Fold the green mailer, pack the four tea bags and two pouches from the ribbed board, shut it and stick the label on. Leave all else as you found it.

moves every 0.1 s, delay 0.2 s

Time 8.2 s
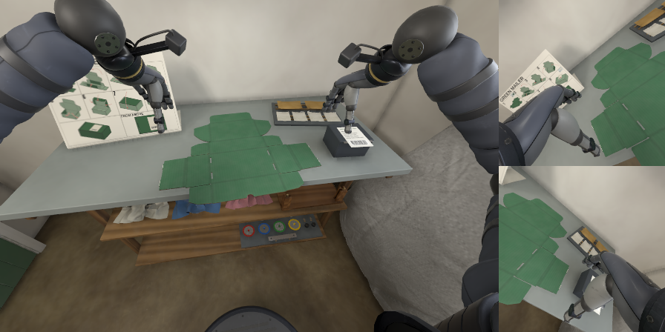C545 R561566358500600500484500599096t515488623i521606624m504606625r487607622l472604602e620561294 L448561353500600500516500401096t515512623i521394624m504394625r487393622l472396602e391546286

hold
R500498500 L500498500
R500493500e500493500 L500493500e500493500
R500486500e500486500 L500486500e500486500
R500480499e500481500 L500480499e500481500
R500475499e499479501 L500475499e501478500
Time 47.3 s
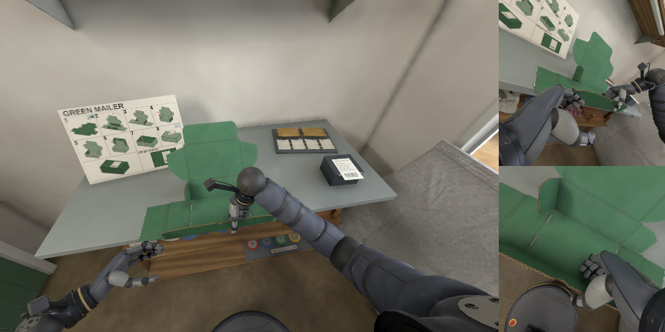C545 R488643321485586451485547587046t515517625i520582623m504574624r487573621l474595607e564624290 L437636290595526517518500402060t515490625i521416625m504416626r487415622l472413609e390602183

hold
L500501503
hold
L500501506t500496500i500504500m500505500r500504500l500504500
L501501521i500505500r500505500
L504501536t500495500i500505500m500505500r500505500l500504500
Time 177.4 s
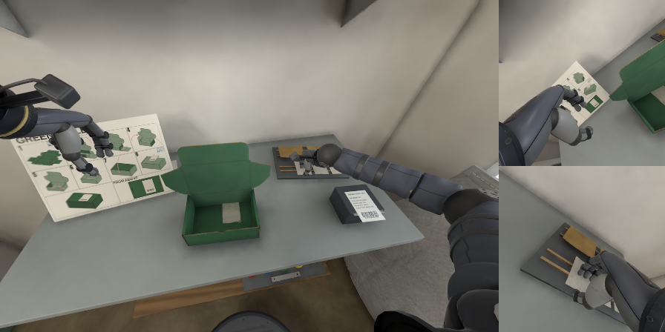C545 R560643381500600506502494600031t515525624i521571625m504572625r488572621l472574609e614583295 L424566316500600500516500401040t515481624i524426625m506426625r490460566l479461560e369558256

R500502499
Rm500499500
Rm500498500
hold
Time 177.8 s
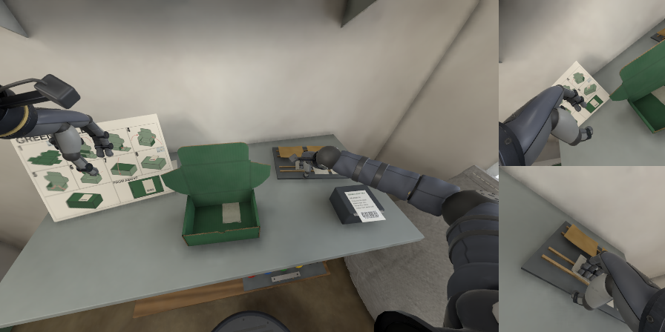C545 R560644381500600507502493600034t515523624i521572625m504572625r488572621l472574609e614583295 L424566316500600500516500401040t515481624i524426625m506426625r490460566l479461560e369558256

hold
R500502502501500500500t500503500i500497500m500496500r500497500l500496500
R500502504502500500500t500504500i500496500m500495500r500496500l500495500
R500501504t500504500i500496500m500495500r500496500l500495500
R501502504501500500500t500501500i500496500m500495500r500496500l500495500
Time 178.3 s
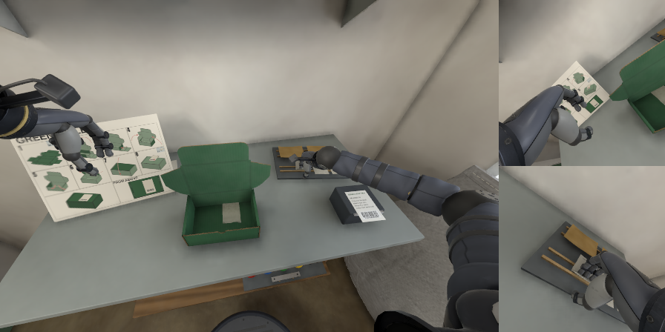C545 R560644382500600508502492600032t515523624i521570625m504570625r488570621l472571609e614583295 L424566316500600500516500401040t515481624i524426625m506426625r490460566l479461560e369558256

R501502505502500500500i500496500m500495500r500496500l500495500
R501502505501500500500i500496500m500495500r500496500l500495500
R502501507490500500500i500496500m500495500r500496500l500495500
R502500508480500500500i500496501m500495500r500496500l500495500
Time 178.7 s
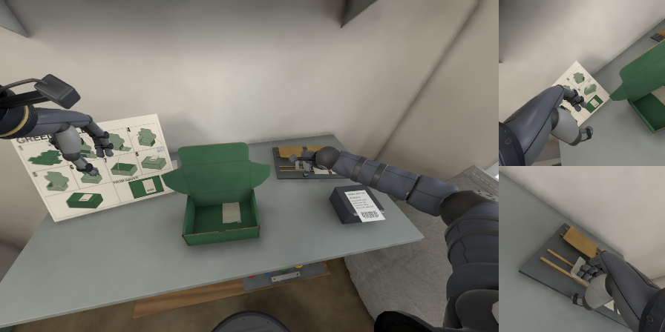C545 R560643383500599510502490599031t515518625i521565625m504564625r488565621l472565609e613584295 L424566316500600500516500401040t515481624i524426625m506426625r490460566l479461560e369558256

R500499507483500500500t500504499i500496500m500494499r500496500l500495500
R499498504491500500500t500501500i500496500m500495500r500496500l500495500
Ri500495500m500496500r500496500l500495500
R501499501m500496500r500496500l500495500
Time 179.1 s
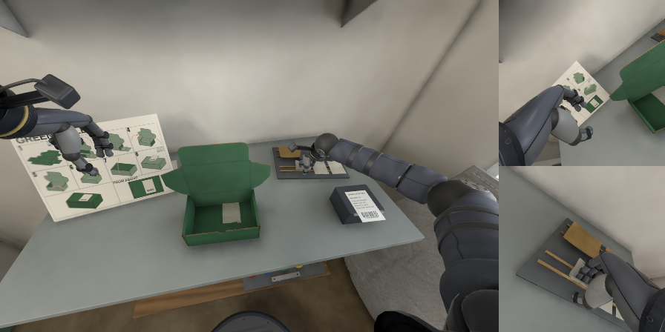C545 R560643385500599489502511599020t515523624i521559625m504558625r488560621l472559609e608581301 L424566316500600500516500401040t515481624i524426625m506426625r490460566l479461560e369558255

Ri500495500m500495500r500496500l501495500
R500500500i500494500m500495500r500496500l501495500
R500496499i500494500m500494500r500496500l500496500
R500493499i500493498m500493499r500496500
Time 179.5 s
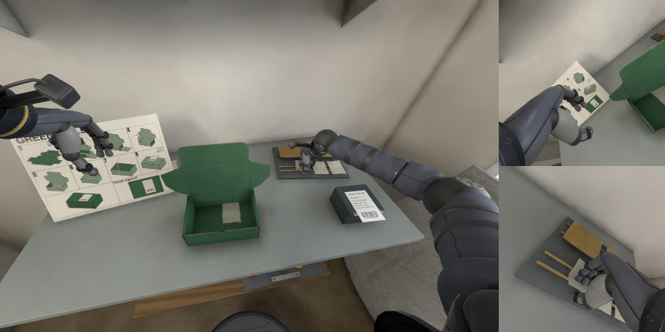C545 R560642385500599488502512599017t515523625i521554626m504555626r488555621l472552609e607581302 L424566316500600500516500401040t515481624i524426625m506426625r490460566l479461560e369558256

R500491499501500500500t500506500i500497499m500498499r500494500
R500489500502500500500t501512498i499497499m500498498
R500480502504500500500t501517496i499494498m500498498
R500471503506500500500t501516496i499492497m501496499
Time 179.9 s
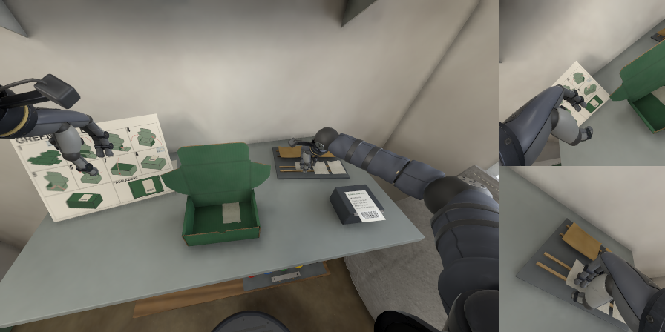C545 R560639385500599489502511599008t515526625i521548625m504549625r488549622l472549609e608580302 L424566316500600500516500401040t515481624i524426625m506426625r490460566l479461560e369558256

R500463504507500500500t501512497
R500462503507500500500i499492497m500497499e508486497
R500475502505500500500t501512497m500496499
Rm500496498
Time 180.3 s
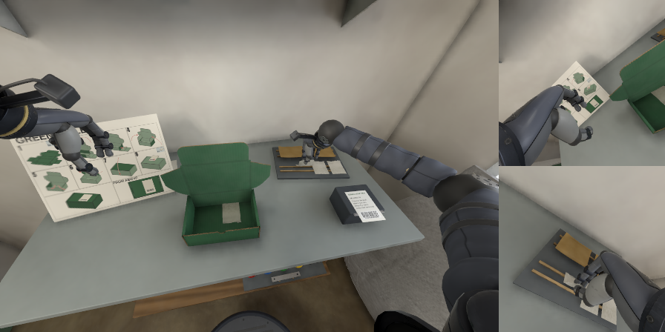C545 R560626387500600498502502600000t515534623i521548625m505548625r488547621l472549609e611576300 L424566316500600500516500401040t515481624i524426625m506426625r490460566l479461560e369558256

hold
Rt502512496
hold
hold
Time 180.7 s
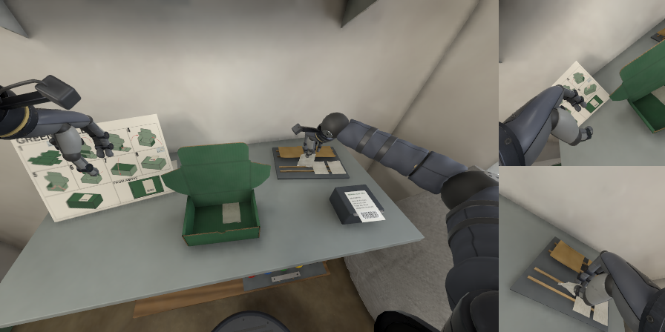C545 R560623387500600501503499600000t515534624i521548625m504548625r488547621l472549609e612575300 L424566316500600500516500401040t515481624i524426625m506426625r490460566l479461560e369558255

hold
hold
hold
hold
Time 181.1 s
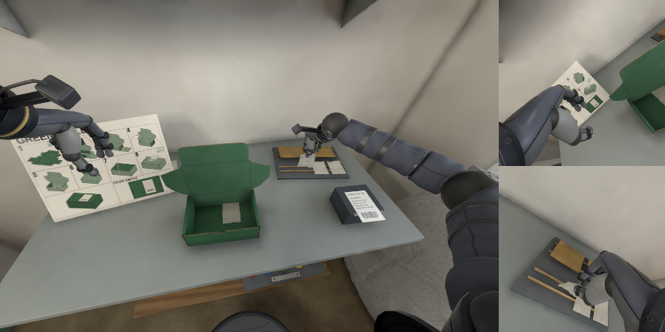C545 R560623387500600501502499600000t515534623i521548625m504547625r488547621l472549609e612575300 L424566316500600500516500401040t515481624i524426625m506426625r490460566l479461560e369558256

hold
R492497482500499500500
R484493463500498500500
R481491453500497500500
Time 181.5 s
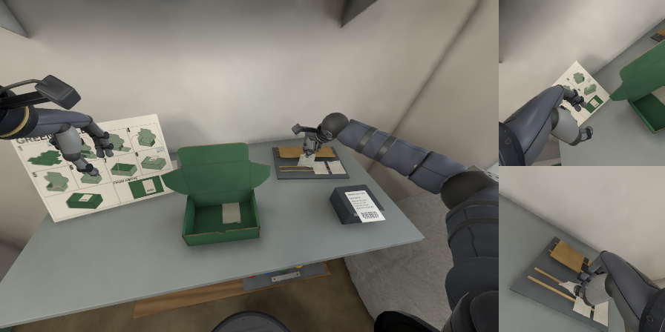C545 R560623387500600501502499600000t515534623i521548625m504547625r488547621l472549609e613575299 L424566316500600500516500401040t515481624i524426625m506426625r490460566l479461560e369558255

R480492450500496500500
R480492449500496500500
R479492450499497500500e509496491
R478492451499497500500e504495496
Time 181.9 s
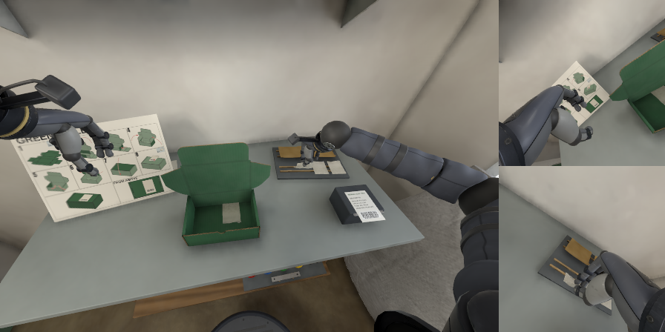C545 R551619367500600502497498600000t515534623i521548625m504547625r488547621l472549609e618574293 L424566316500600500516500401040t515481624i524426625m506426625r490460566l479461560e369558256

R475491452499496500500
R470490455499494500500
R465490459499493500500
R459491465499493500500
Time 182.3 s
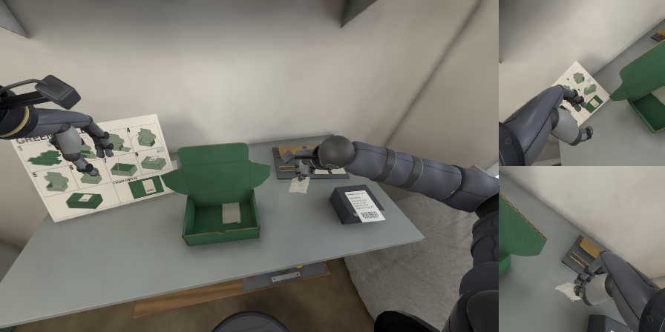C545 R541615346500600501492498600000t515534623i521548625m504547625r488547621l472549609e619573293 L424566316500600500516500401040t515481624i524426625m506426625r490460566l479461560e369558256

R455491470499493500500
R451493476499494500500e457505535
R449496482499496500500
R447498488
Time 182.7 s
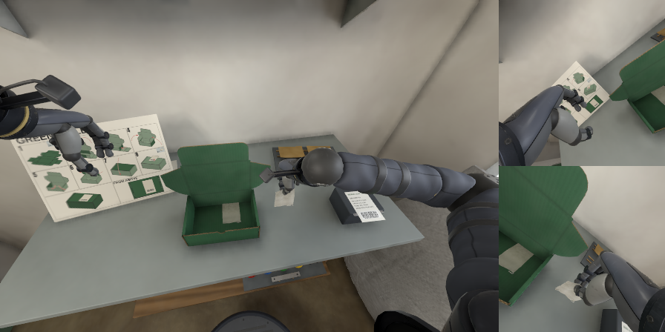C545 R523611331500600501482499598000t515534623i521548625m504547625r488547621l472549609e605577305 L424566316500600500516500401040t515481624i524426625m506426625r490460566l479461560e368558256

R446499491
R446501493
R446501494500501500500e439501517
R446501494e442488515
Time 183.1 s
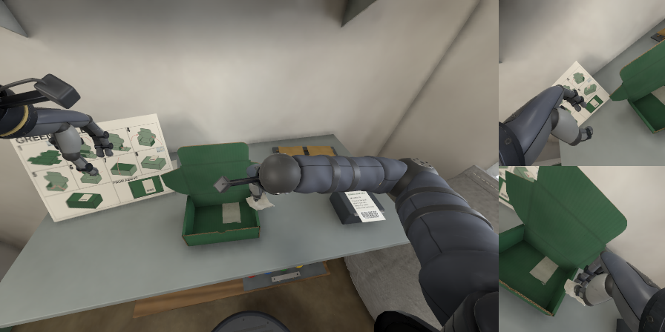C545 R500610326500600500479500598000t515534623i521548625m504547625r488547621l472549609e580580317 L424566316500600500516500401040t515481624i524426625m506426625r490460566l479461560e369558256

R447503495500501500500e445484511
R452514496500501500500e453487506
R461527496e463499500
R479540498e482514496
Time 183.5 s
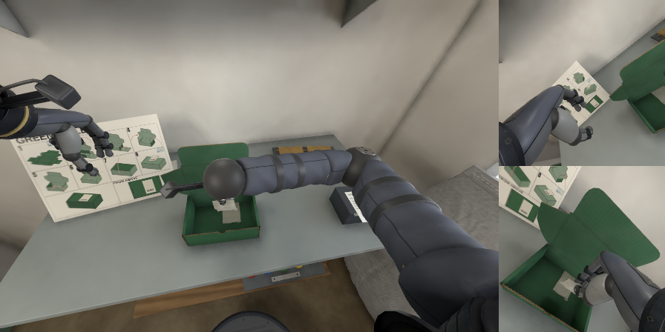C545 R477612324501600500481500598000t515534623i521548625m504547625r488547621l472549609e556575322 L424566316500600500516500401040t515481624i524426625m506426625r490460566l479461560e369558256

R494549500e497524493
R501551501e504526492
R502545500e503523492
R501528499e502512496
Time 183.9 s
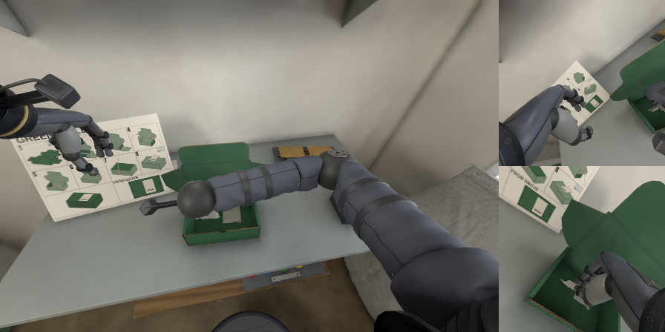C545 R468630324501600500481500598000t515534623i521548625m504547625r488547621l472549609e551583320 L424566316500600500516500401040t515481624i524426625m506426625r490460566l479461560e369558256

Re501503499
hold
hold
hold
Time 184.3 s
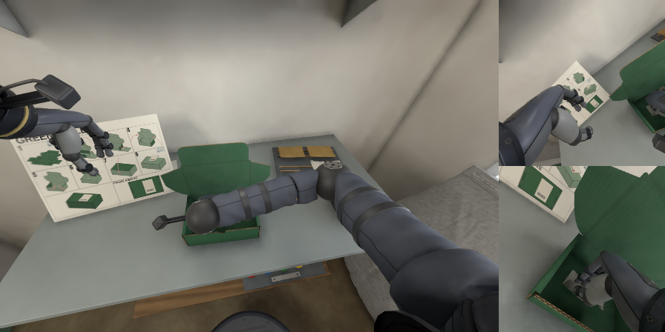C545 R468640323500600500481500598000t514534623i521548625m504547625r488547621l472549609e552586319 L424566316500600500516500401040t515481624i524426625m506426625r490460566l479461560e369558256

hold
hold
hold
hold
R500506500t502511497i500492497m500497499r500501500l500501500
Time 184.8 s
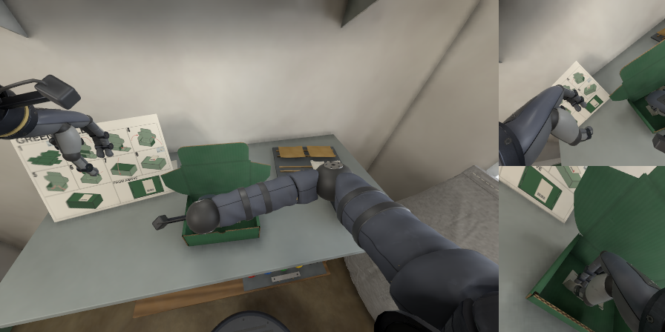C545 R468640323500600500481500598000t514535623i521548625m504547625r488547621l472549609e552586319 L424566316500600500516500401040t515481624i524426625m506426625r490460566l479461560e369558256

R500511500t501503499i500502500m500506500r499509501l499507501
R500508500t501492500i500516502m500521502r499521501l499519501
Rt500485501i500524501m500524501r499524501l501521500
R500500500t500485501i500522500m500516500r501516500l501516499
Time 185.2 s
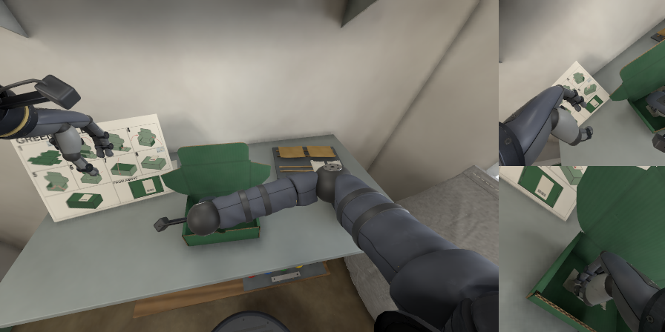C545 R468643323500600500481500598004t515534623i521551626m504555625r487557622l471557610e552588318 L424566316500600500516500401040t515481624i524426625m506426625r490460566l479461560e369558256

Ri500515499m500509499r501509499l501508499
Ri500506499l500506500
R500498500
R500488500
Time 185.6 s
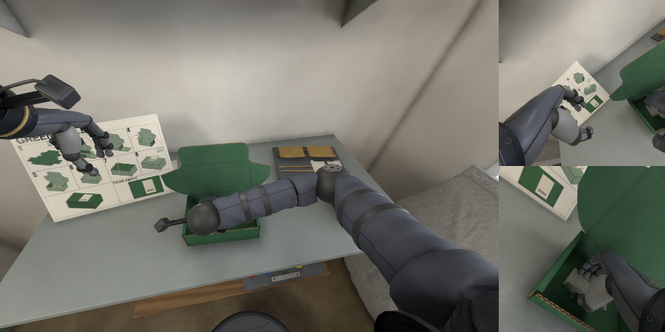C545 R468643323500600500481500598039t515519624i521574625m504573625r488574622l472574609e552588318 L424566316500600500516500401040t515481624i524426625m506426625r490460566l479461560e369558256

R501476500
R502466499
R506460499e503479507
R518460498e515477508
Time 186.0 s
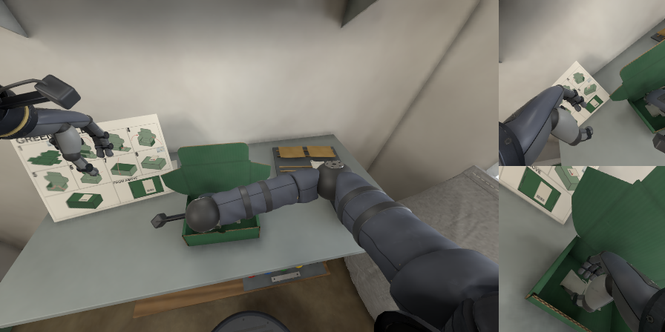C545 R469634323500600500481500598040t515519624i521574625m504574625r488575621l472576610e552584319 L424566316500600500516500401040t515481624i524426625m506426625r490460566l479461560e369558256

R532465498
R544477501
R551489505500499500500
R553496506e558493491
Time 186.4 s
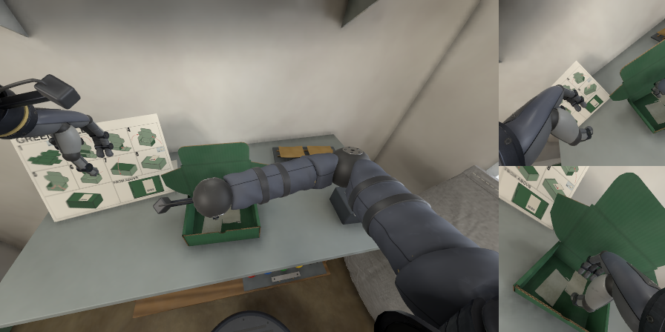C545 R481619323500600500481500598040t515519624i521574625m504574625r488575621l472576610e564576322 L424566316500600500516500401040t515481624i524426625m506426625r490460566l479461560e369558256

R553498506e558492486
R552498506500499500500e559490481
R552498506
R552498509
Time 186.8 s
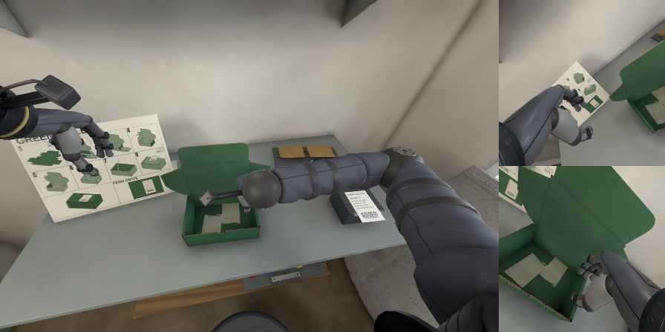C545 R504618326500600500480499598040t515519624i521574625m504574625r488575621l472576610e589573315 L424566316500600500516500401040t515481624i524426625m506426625r490460566l479461560e369558256

R551499513499501499500
R550501517499503499500
R548502521500504500500
R546503525501505500500e534488466
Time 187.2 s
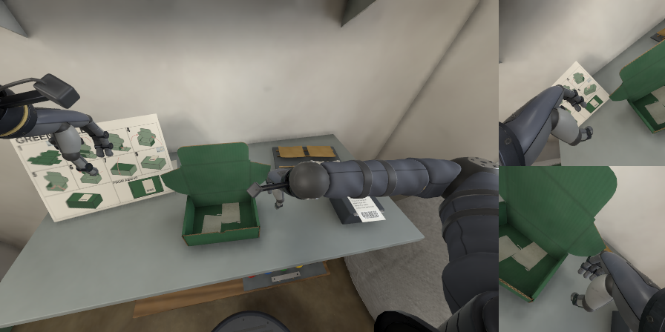C545 R526617331500600500481500598040t515519624i521574625m504574625r488575621l472576610e612569301 L424566316500600500516500401040t515481624i524426625m506426625r490460566l479461560e368558256

R545504528501505500500
R542504532500505500500
R539505535500505500500
R535505539500504500500
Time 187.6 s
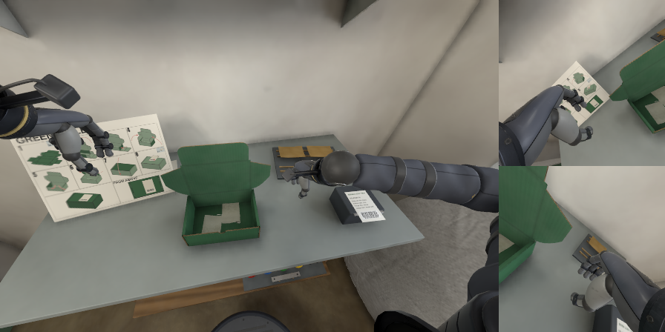C545 R546619343500600500488500599040t515519624i521574625m504574625r488575621l472576610e624566288 L424566316500600500516500401040t515481624i524426625m506426625r490460566l479461560e368558256

R532505541501503500500
R530505543501503500500
R529506543500503500500
R529506544500503500500
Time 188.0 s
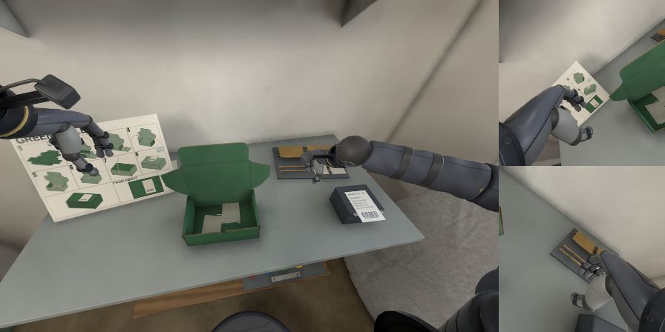C545 R560621361500600500493500600040t515519624i521574625m504574625r488575621l472576610e626565285 L424566316500600500516500401040t515481624i524426625m506426625r490460566l479461560e369558256

R529506544501503499500e491500513
R528508543e490500514
R525513540501502500500
R518524528
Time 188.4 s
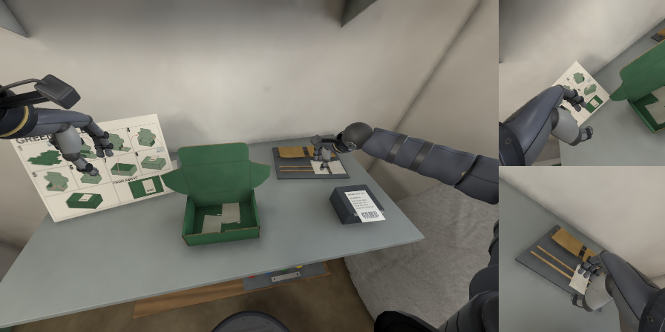C545 R573624380500600500497500600040t515519624i521574625m504574625r488575621l472576610e622566291 L424566316500600500516500401040t515481624i524426625m506426625r490460566l479461560e369558256

R509532515501501500500
R503523505
hold
R499500499
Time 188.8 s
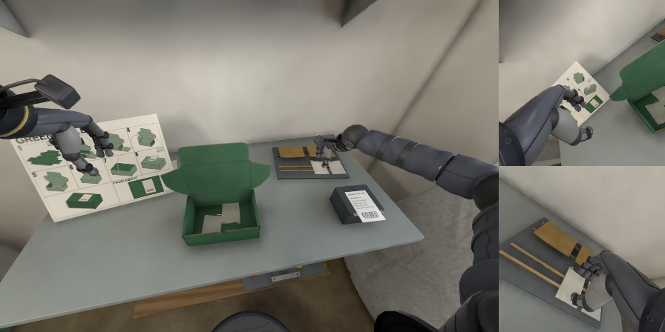C545 R578635388500600501499499600040t515519624i521574625m504574625r488575621l472576610e618570294 L424566316500600500516500401040t515481624i524426625m506426625r490460566l479461560e369558255

hold
R500501498t500505500i500497500m500496500r500496500l501497500
R500506492502502500500t500504500i500499500m500499500
R500511485504503500500t501508499i500497500m500498499
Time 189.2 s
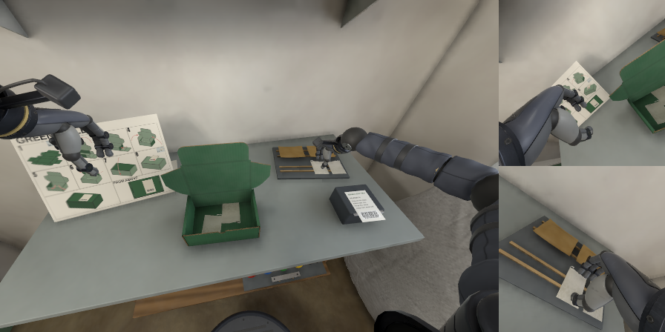C545 R578635388500600501499499600038t515520624i521574625m504573625r488574621l472576610e618570294 L424566316500600500516500401040t515481624i524426625m506426625r490460566l479461560e369558256

R500513483504502500500t500501500i499500500m500499500
R500513486503501500500t500504500i500498500m500498500
R500514492t500498500
R500514497501501500500t500503500i500498500l500499499
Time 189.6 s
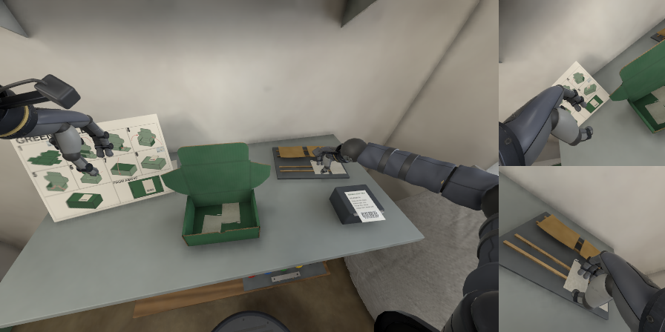C545 R578640382500600506502494600031t515525624i521572625m504571625r488571621l473574610e622572290 L424566316500600500516500401040t515481624i524426625m506426625r490460566l479461560e369558256

R500509500t500498500i500499500
hold
hold
hold
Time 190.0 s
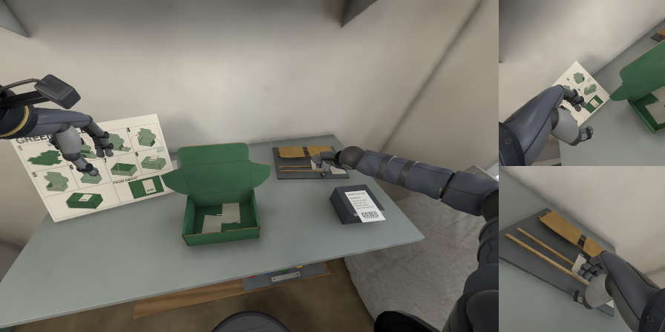C545 R578643381500600508503492600031t515525624i521571625m504571625r488571621l473572609e622573289 L424566316500600500516500401040t515481624i524426625m506426625r490460566l479461560e369558256

R500503499m501499500
Rm501499501
Rt500503500i500497500m500496500r500496500l500496500
R500503501500500500500t500504500i500496500m500495500r500495500l500495500
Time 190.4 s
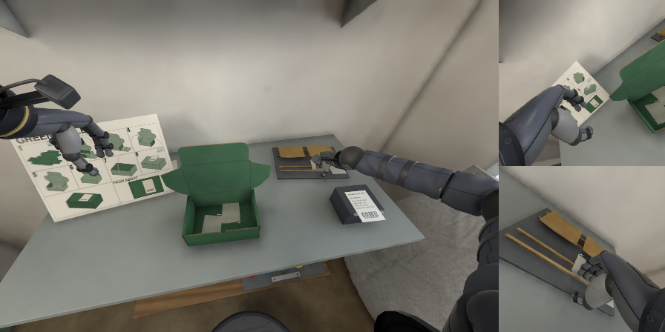C545 R578643381500600508503492600032t515524624i521571625m504571625r488571621l473572609e622573289 L424566316500600500516500401040t515481624i524426625m506426625r490460566l479461560e369558256

R500503503501500500500i500496500m500495500r500495500l500495500
R500503503501500500500t500503500i500496500m500495500r500495500l500496500
R500503502t500503500i500496500m500495500r500495500l500496500
R501503504497500500500t500504500i500496500m500495500r500495500l500496500
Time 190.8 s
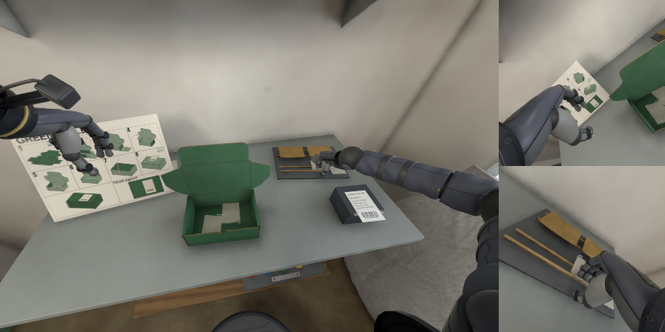C545 R578643383500600510503490599025t515526624i521566625m504567625r488565622l473567609e621574290 L424566316500600500516500401040t515481624i524426625m506426625r490460566l479461560e369558256

R501502505493500500500t500504500i500496500m500494500r500495500l500496500
R501501505486500500500t500504500i500496500m500495500r500495500l500496500
R500500505481500500500t500504500i500496500m500495500r500495500l500496500e483492522
R500499504486500500500t500504500i500496500m500495500r500495500l500496500
